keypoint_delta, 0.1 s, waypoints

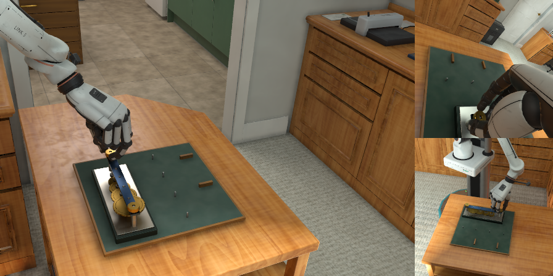R -211 687 1014, 0 100 -1, 98 -1 -19, 17, tips 31 47 177, 28 90 178, 2 80 178, -14 59 88, -30 58 80. Base. Camera 792, 4 53 85, 100 -7 0

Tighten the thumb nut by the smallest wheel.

R500499500492500501508500498t488496500i511496500m507511500r500500499l500500500 B501500500
